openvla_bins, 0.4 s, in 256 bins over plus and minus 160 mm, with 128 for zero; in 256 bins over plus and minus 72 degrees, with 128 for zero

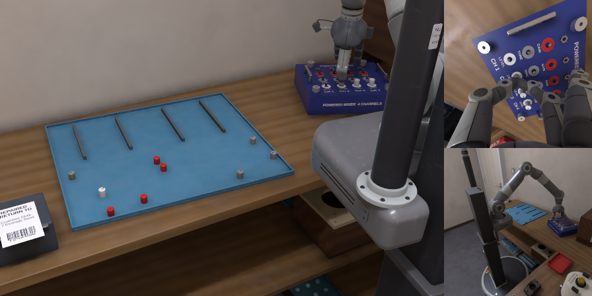R 356 -219 1513, 1 81 59, 32 -56 76, 0, tips 0 -10 174, 30 109 169, 0 6 175, -30 102 173. Base. Camera 1549, 0 -84 -55

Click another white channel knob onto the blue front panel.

112 112 104 128 128 128 41 128 96 140 128 134 123 128 172 148 128 144 117 128 128 128
